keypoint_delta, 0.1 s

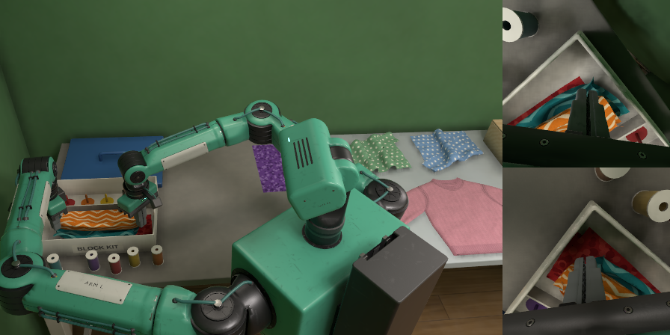R -268 1070 974, 0 100 0, -57 0 -82, 2. L -507 1067 948, 0 100 1, -72 -1 69, 2. Base. Camera 1136, 3 66 75, 100 -5 0

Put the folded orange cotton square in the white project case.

R500510493503501504497501497 L500512493498499503505499497 B500500500
